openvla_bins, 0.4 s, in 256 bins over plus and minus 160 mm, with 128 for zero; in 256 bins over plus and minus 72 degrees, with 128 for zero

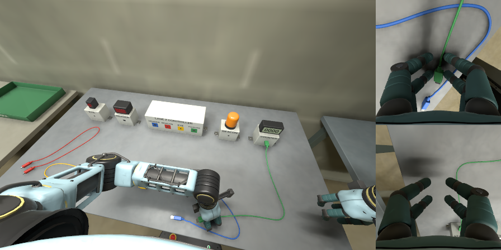R 428 259 429, 0 63 77, -98 -15 13, 24, tips 19 -20 131, 19 20 131, -19 19 131, -19 -19 131. L 74 331 528, 11 76 64, 33 58 -74, 17, tips 19 17 131, 19 -17 131, -19 -17 131, -19 18 131. Base. Head 12 50. Camera 637, 0 -64 -77

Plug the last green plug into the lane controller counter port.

128 128 128 128 128 128 55 128 128 128 128 128 128 128 128 128 128 128 128 128 131 129 141 124 131 40 128 128 128 128 128 128 128 128 128 128 128 128 128 128 128 128 128
